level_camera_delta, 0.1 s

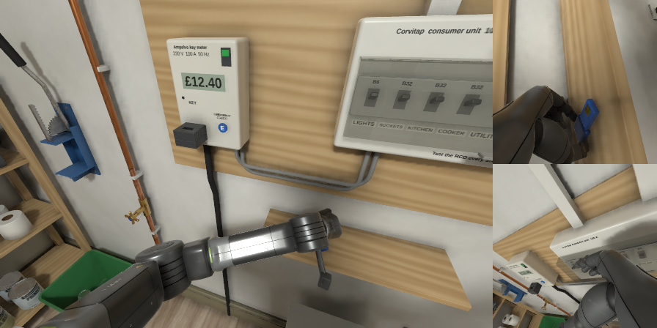R 291 -32 183, -88 38 29, 35 10 93, 96, tips 15 -12 123, 21 106 124, 4 106 125, -13 107 122, -28 104 102. L 195 519 444, -16 77 62, -97 0 -24, 19, tips 15 -22 124, 15 -70 126, 6 -43 74, -10 -40 65, -21 -39 59. Camera 532, -1 53 85, 100 1 0

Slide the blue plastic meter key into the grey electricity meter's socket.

R500500500500500500500 L500497501500500500485t500496499i501505499m500500498r500500497l500500498
